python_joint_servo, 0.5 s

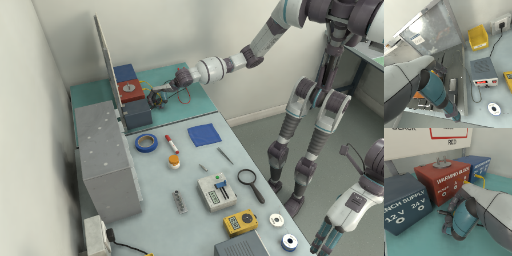R joints -7 28 22 95 3 -51 86, 511 -695 -1, 55 7 -83, 13 -99 0, 6, tips 25 39 132, 27 77 135, 9 55 93. L joints 45 38 -14 96 38 -87 14, 755 393 319, 0 0 -100, -100 0 0, 119, tips 21 13 152, 30 -130 154, 6 -130 154. Torso joints 568. Base. Camera 1286 408 1088, -51 -52 -69, -70 71 -2
right.servo_j([-0.115, 0.494, 0.390, 1.652, 0.055, -0.887, 1.506])
right.gripper.move(0.006)
right.move_thumb(0.025, 0.039, 0.132)
right.move_index(0.027, 0.077, 0.135)
right.move_middle(0.009, 0.055, 0.093)
left.servo_j([0.782, 0.670, -0.239, 1.674, 0.655, -1.524, 0.251])
left.gripper.move(0.119)
left.move_thumb(0.021, 0.013, 0.152)
left.move_index(0.030, -0.130, 0.154)
left.move_middle(0.006, -0.130, 0.154)
torso.move(0.568)
base.move(0.000, 0.000, 0.000)

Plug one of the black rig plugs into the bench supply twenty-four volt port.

right.servo_j([-0.113, 0.494, 0.390, 1.649, 0.054, -0.885, 1.506])
right.gripper.move(0.000)
right.move_thumb(0.024, 0.045, 0.133)
right.move_index(0.028, 0.068, 0.135)
right.move_middle(0.009, 0.054, 0.093)
left.servo_j([0.784, 0.670, -0.239, 1.674, 0.654, -1.525, 0.252])
